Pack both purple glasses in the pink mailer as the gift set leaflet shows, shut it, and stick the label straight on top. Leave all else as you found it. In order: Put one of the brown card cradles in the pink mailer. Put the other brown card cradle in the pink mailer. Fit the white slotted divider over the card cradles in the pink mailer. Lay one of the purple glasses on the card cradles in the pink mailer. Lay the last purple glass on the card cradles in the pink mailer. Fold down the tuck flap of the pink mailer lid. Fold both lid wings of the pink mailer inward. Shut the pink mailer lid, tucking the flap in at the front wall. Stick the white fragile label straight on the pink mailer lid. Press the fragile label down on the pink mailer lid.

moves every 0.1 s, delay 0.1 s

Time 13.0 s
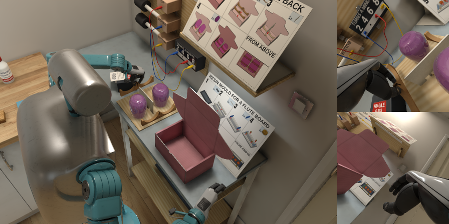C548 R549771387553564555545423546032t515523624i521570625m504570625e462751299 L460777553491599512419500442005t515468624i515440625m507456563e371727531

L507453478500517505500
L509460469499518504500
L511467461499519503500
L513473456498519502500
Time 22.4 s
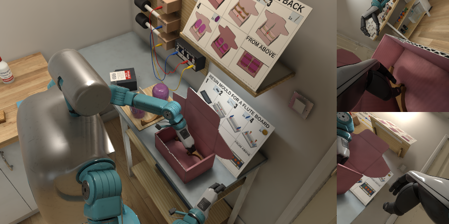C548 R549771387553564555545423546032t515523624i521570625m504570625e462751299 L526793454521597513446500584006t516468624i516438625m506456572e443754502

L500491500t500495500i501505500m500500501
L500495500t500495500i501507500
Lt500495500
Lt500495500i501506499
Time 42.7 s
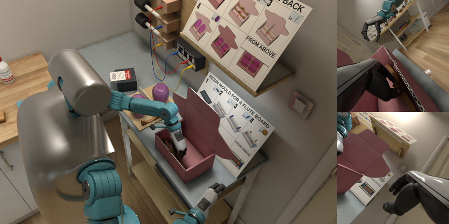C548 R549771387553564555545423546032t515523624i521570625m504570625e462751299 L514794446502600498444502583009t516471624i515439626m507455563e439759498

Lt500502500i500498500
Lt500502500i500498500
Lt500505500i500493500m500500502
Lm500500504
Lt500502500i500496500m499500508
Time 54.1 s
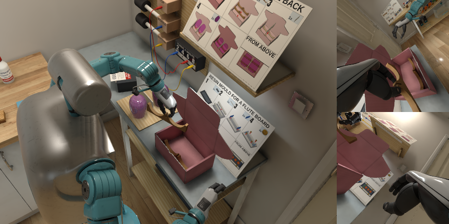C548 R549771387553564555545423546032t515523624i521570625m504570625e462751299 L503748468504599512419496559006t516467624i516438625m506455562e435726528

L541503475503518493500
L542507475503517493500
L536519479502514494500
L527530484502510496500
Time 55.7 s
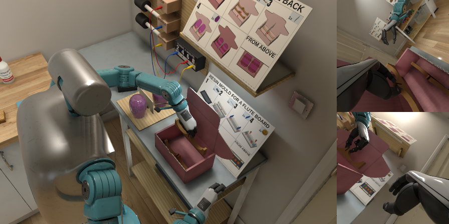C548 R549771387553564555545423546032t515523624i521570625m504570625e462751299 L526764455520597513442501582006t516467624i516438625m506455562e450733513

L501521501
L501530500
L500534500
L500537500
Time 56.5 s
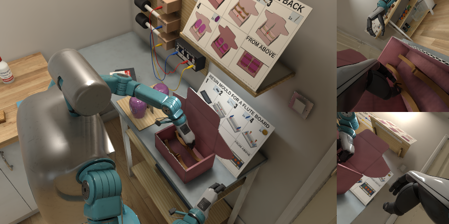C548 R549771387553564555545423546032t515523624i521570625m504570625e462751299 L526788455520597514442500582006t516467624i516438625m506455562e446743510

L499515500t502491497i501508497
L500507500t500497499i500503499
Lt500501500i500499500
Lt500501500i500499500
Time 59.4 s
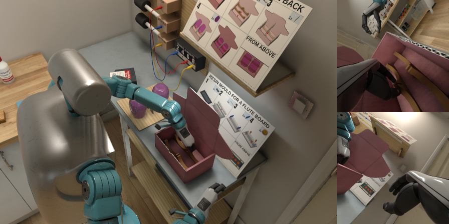C548 R549771387553564555545423546032t515523624i521570625m504570625e462751299 L526793455520597514442500582007t515469624i515437625m506457574e445745509

Lt501496499i501505499
Lt501490497i502510497m500500497
Lt502486495i503516495
Li502515495m500500497
Lt501486495i502515495m500500497
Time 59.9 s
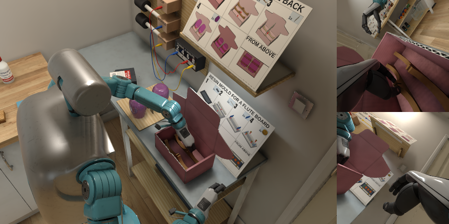C548 R549771387553564555545423546032t515523624i521570625m504570625e462751299 L526793455520597514442500582005t515467624i516438625m506457573e445745509

Lm500500497
Lm500500497
Lm500500497
L500500499
Lt500492498i501508498m500500499
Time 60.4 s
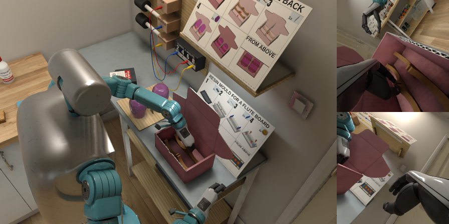C548 R549771387553564555545423546032t515523624i521570625m504570625e462751299 L526793455520597514442500582004t515467624i516439625m507456567e445745509

Lt500499500i500501500m500500501
Lt500501500i500499500m500500502
Lt500501500i500498500
Lt500502500i500498500
Lt500502500i500497500
Lt500506500i500495500m500500502
hold
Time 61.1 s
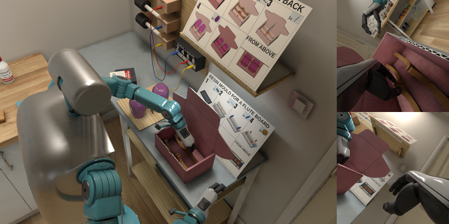C548 R549771387553564555545423546032t515523624i521570625m504570625e462751299 L526793455520597514442500582008t515470624i515436625m507456569e445746508

Lm500500502
Lm500500502
Lm500500502
Lm500500502
Lm499500502
Lm499500502
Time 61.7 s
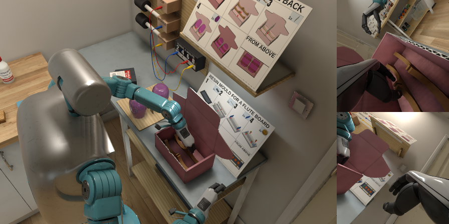C548 R549771387553564555545423546032t515523624i521570625m504570625e462751299 L526793455520597514442500582016t515475624i516431625m506457573e445746508

hold
Lm500500501
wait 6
L500486500e504492505
L500471500
L500460500
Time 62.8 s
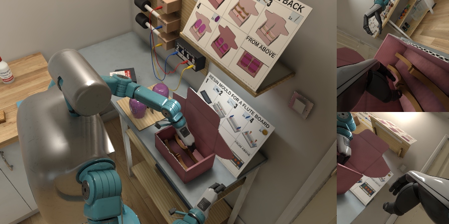C548 R549771387553564555545423546032t515523624i521570625m504570625e462751299 L526789455520597514442500582016t515475624i516431625m506457574e446744509

L500455500
L500451500
L499450502t500498500i499503500
L491458511501495501500t500496500i499505500
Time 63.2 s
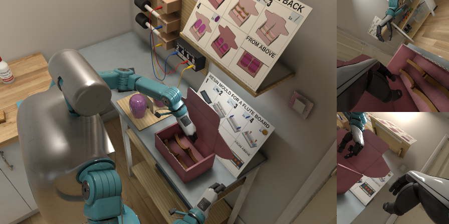C548 R549771387553564555545423546032t515523624i521570625m504570625e462751299 L526770455520597514442500582016t515475624i516431625m506457574e449737512

L481470523501489501500t500496500i500505500
L475483531501484500500t500499500i500502500
L472492535502482500500t501495499i501506498m500500499
L471497535502481500500t500499500i500501500m500499500
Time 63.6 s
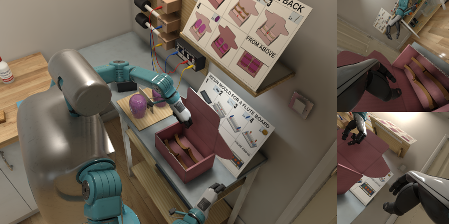C548 R549771387553564555545423546032t515523624i521570625m504570625e462751299 L518758465517597519429499570010t515471624i515436626m506457574e445731520

L471498534501481500500t500498499i500504499
L473498533501482501500t500494498i501507498m500500498
L474499533501482501500t501487497i502514496m500500497e472493516
L475500533501481501500t501489497i502511496m500500497
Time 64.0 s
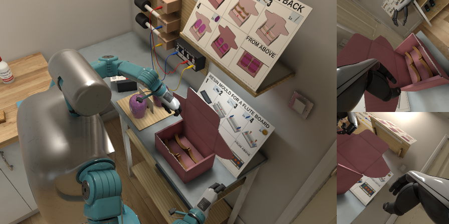C548 R549771387553564555545423546032t515523624i521570625m504570625e462751299 L506757480511596525413498548002t515467623i516442624m506456573e432731528

L476501532501481501500t500505502i499492502m500500502
L477501532501481501500t499509503m500500502
L478501532500482501500m500500502
L479501532500482501500m500500501
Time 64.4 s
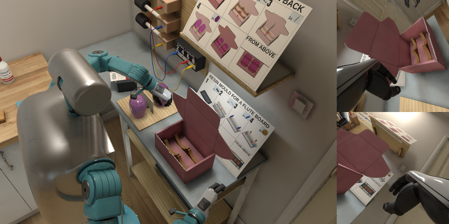C548 R549771387553564555545423546032t515523624i521570625m504570625e462751299 L495757494503596527403497522005t515467624i516439625m506456573e420728534

L479502532500481502500
L480502532500481501500
L481502532500481501500
L482501533500482501500
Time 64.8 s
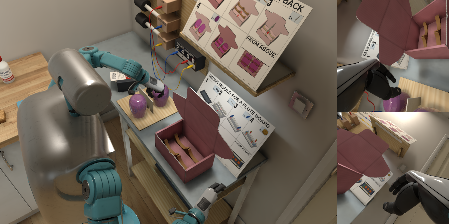C548 R549771387553564555545423546032t515523624i521570625m504570625e462751299 L487758506495596527400496498008t515470625i516437625m506456574e408726537

L482501533500482501500
L481501534500481501500
L481500534499481501500
L481499535499482500500
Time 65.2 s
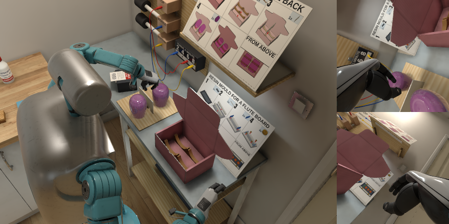C548 R549771387553564555545423546032t515523624i521570625m504570625e462751299 L477759522486596523406494468008t515470625i516437625m506456574e399722538

L482500535499482500500
L483510530499484500500
L487520524499488500500
L492525513500493500500
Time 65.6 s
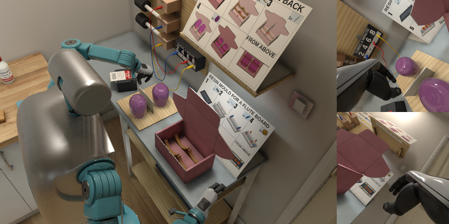C548 R549771387553564555545423546032t515523624i521570625m504570625e462751299 L470761535481597517416493446008t515470625i516437625m506456574e390718539

L497524505
L500515500
hold
hold
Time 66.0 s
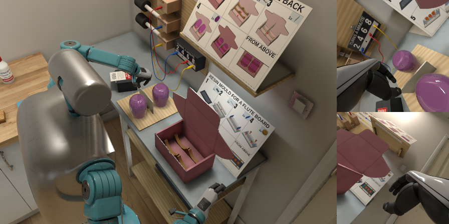C548 R549771387553564555545423546032t515523624i521570625m504570625e462751299 L469769538481597516419494442008t515470625i516437625m506456574e388719538

L500500500
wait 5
L500508500
L500516500e500501500
L500520500
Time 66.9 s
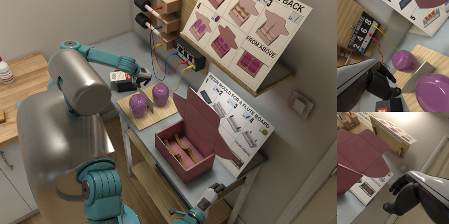C548 R549771387553564555545423546032t515523624i521570625m504570625e462751299 L469770538481597516418494442008t515470625i516437625m506456574e388719538

L500518500499500500500
L499518499
L500515500
L500514500
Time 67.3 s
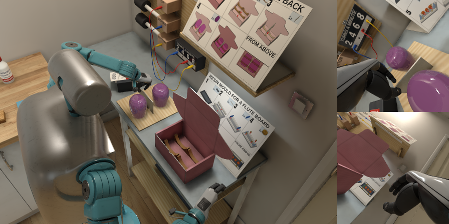C548 R549771387553564555545423546032t515523624i521570625m504570625e462751299 L468778537480597516418493443008t515470625i516437625m506456574e388721538

L500512500
L500508500
hold
hold
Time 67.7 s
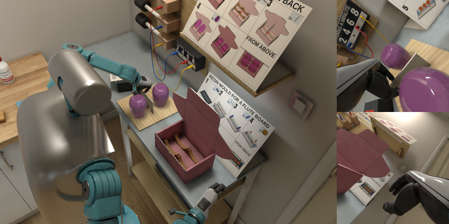C548 R549771387553564555545423546032t515523624i521570625m504570625e462751299 L468783537481597516418493443008t515470625i516437625m506456574e388723537

Lt500496500i500501501
Lt500494500i500503501
Lt500494500i500504500
Lt500494500i500507500
Lt500495500i501506500
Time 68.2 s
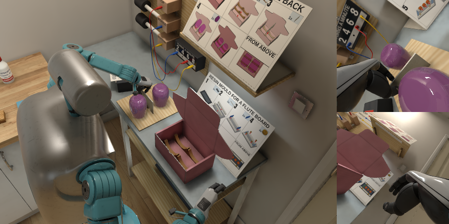C548 R549771387553564555545423546032t515523624i521570625m504570625e462751299 L468783537481597516418493443002t515465625i516439626m506456574e388723537

Lt500495500i501506500
Lt500495499i501507499
Lt501495498i501506498
Lt501491496i502510496m500500497
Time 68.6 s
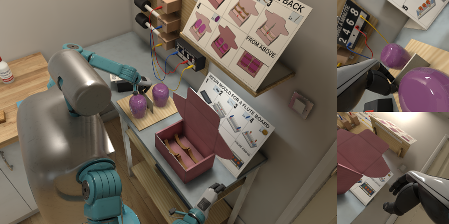C548 R549771387553564555545423546032t515523624i521570625m504570625e462751299 L468783537481597516418493443000t515460625i516445626m506456574e388723537

Lt501486494i502514494
Lt501487495i502513495m500500497
Lm500500497
Lm500500497
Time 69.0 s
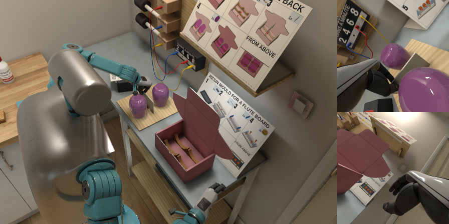C548 R549771387553564555545423546032t515523624i521570625m504570625e462751299 L468783537481597516418493443000t515459624i516446625m506456571e388723537

Lm500500497
hold
L500498500m500500497
L500487500
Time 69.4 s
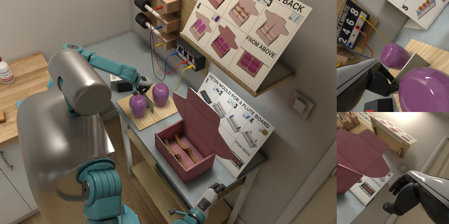C548 R549771387553564555545423546032t515523624i521570625m504570625e462751299 L468783537481597516418493443000t515459624i517446625m506456568e388723537

L500474500
L500461500m500500497
L500452500
L500447500
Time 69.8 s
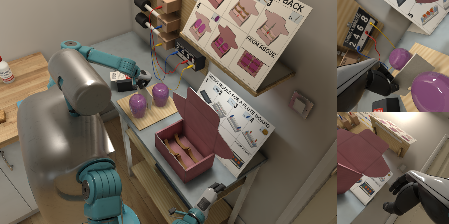C548 R549771387553564555545423546032t515523624i521570625m504570625e462751299 L469770537481597516418493443000t515459624i517447625m506456565e388719538

L501447498500502500500m500499499
L507458487501507500500
L514471476501513499500
L519482469501517498500
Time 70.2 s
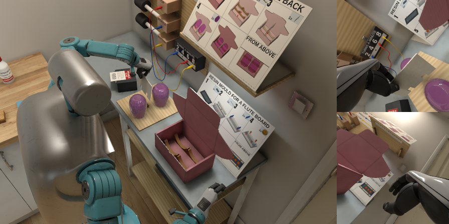C548 R549771387553564555545423546032t515523624i521570625m504570625e462751299 L470751534483597518415494448000t515459624i517447625m506455563e390715539

L520489465501519498500e521505501
L521493462501519498500e524506500
L522495461501519497500
L523496460500519497500
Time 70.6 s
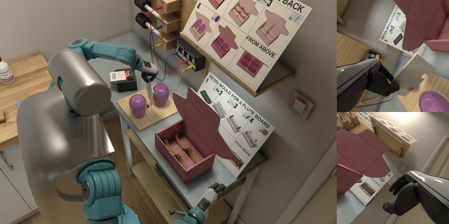C548 R549771387553564555545423546032t515523624i521570625m504570625e462751299 L480746519491597523404498474000t515459624i517447625m506455563e399717540

L523497459500519498500
L524498459500519498500
L524499459500519498500
L524499459499519497500
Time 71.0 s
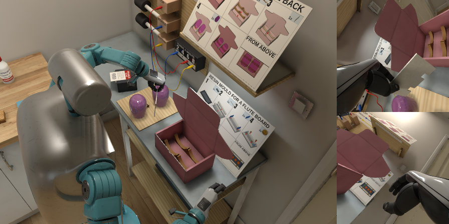C548 R549771387553564555545423546032t515523624i521570625m504570625e462751299 L490745502501597525400501502000t515459624i517447625m506455563e413722537

L524500459499519497500
L524501460499519498500
L525501462499519498500
L525501463499519497500e526503487
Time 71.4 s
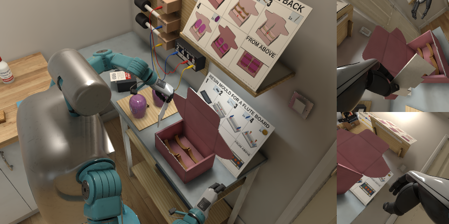C548 R549771387553564555545423546032t515523624i521570625m504570625e462751299 L501745484511597522405504529000t515459624i517447625m506455563e426726532

L525500464498519497500
L526500465498519498500
L527500467498519498500
L528500469498519497500
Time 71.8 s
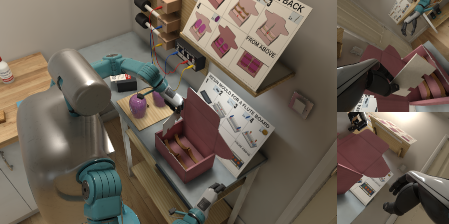C548 R549771387553564555545423546032t515523624i521570625m504570625e462751299 L512745469519597516417508555000t515459624i517447625m506455563e438727526

L528500472498518498500
L527506477498517498500
L524513482498514499500
L514520490499508499500
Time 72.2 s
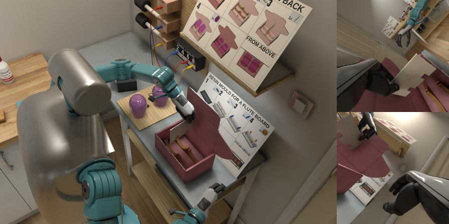C548 R549771387553564555545423546032t515523624i521570625m504570625e462751299 L524747457525597508434511574000t515459624i517447625m506455563e448728518

L505522497
L500515500
L499506500
hold
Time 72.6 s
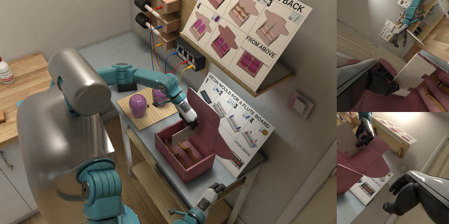C548 R549771387553564555545423546032t515523624i521570625m504570625e462751299 L527754455526596506437512577000t515459624i517447625m506455563e448731516

hold
hold
Lt503488496
hold
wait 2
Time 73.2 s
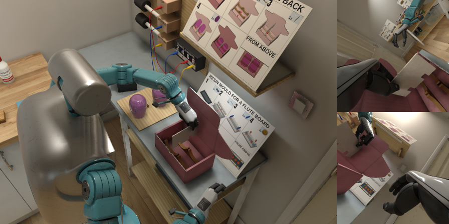C548 R549771387553564555545423546032t515523624i521570625m504570625e462751299 L527754455526596506437512577000t515459624i517446625m506455563e448732516

L501512501500500501500
L501524501500500502500
L501531500499500502500
L501531500
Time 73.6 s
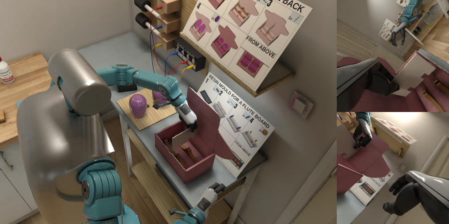C548 R549771387553564555545423546032t515523624i521570625m504570625e462751299 L527759456524597506437511577000t516459624i517446625m506455563e447734515

L500529500
L500524500
L500514500
hold
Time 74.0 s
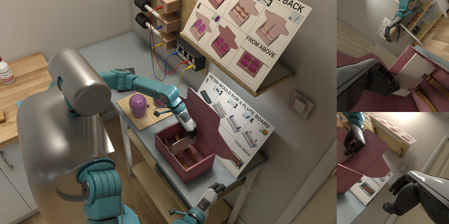C548 R549771387553564555545423546032t515523624i521570625m504570625e462751299 L527771456523597505437511577000t516459624i517446625m506455563e445739514

hold
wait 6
L500502501
L499505501
L499508501
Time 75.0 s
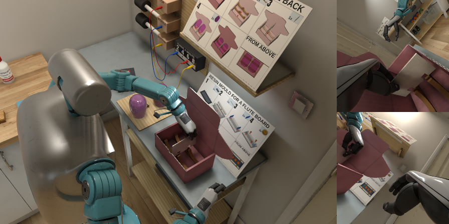C548 R549771387553564555545423546032t515523624i521570625m504570625e462751299 L527772456524597505437511577000t516459624i517446626m506455563e444740514

L500510500
L500511500
L500511500
L500507500
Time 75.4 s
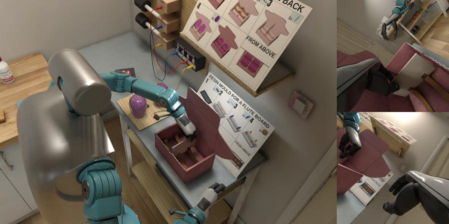C548 R549771387553564555545423546032t515523624i521570625m504570625e462751299 L527776456524597505437511577000t516459624i517446626m506455563e443742513

L500503500
hold
hold
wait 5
L500502500
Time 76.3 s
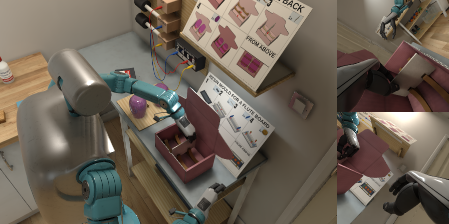C548 R549771387553564555545423546032t515523624i521570625m504570625e462751299 L527778456524597505437511577000t516459624i517446626m506455563e443743513

L500505500
L500506500
L500506500
L500507500
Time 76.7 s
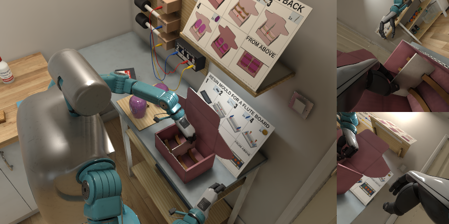C548 R549771387553564555545423546032t515523624i521570625m504570625e462751299 L527780456524597505437511577000t516459624i517446626m506455563e443743513

L500509500
L500510500
L500509500
L500505500
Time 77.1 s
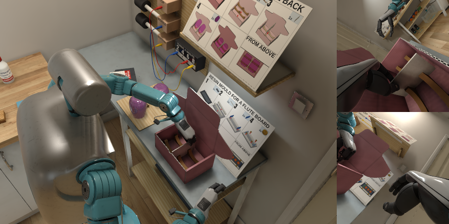C548 R549771387553564555545423546032t515523624i521570625m504570625e462751299 L527784456524597505437511577000t516459624i517446626m506455563e442745512

L500502500
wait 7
Lt501494498i501508497
Lt500499500i500501500
Lt500501500i500499500
Lt500501500i500498500
Lt500502500i500498500
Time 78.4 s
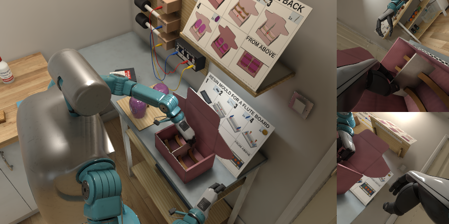C548 R549771387553564555545423546032t515523624i521570625m504570625e462751299 L527785456524597505437511577000t515460624i516445626m506455563e442745512

Lt501503500i500497500
Lt500507500i499494500m500500502
Lm500499504
Lm500501505
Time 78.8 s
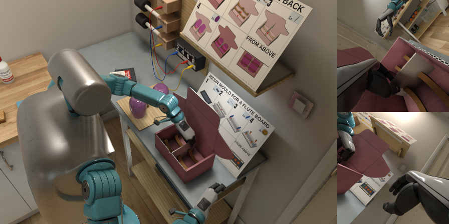C548 R549771387553564555545423546032t515523624i521570625m504570625e462751299 L527785456524597505437511577002t515465624i516441626m506455564e442745512

Lm500501508
hold
hold
Lm500500502
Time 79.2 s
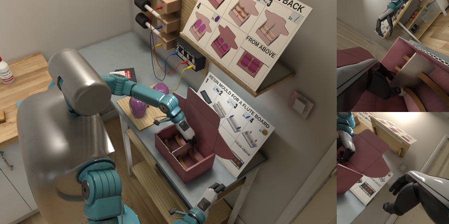C548 R549771387553564555545423546032t515523624i521570625m504570625e462751299 L527785456524597505437511577006t515468624i516438626m507456572e442745512

Lm500500502
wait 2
L500487500
L500473500
L499461501e508481509
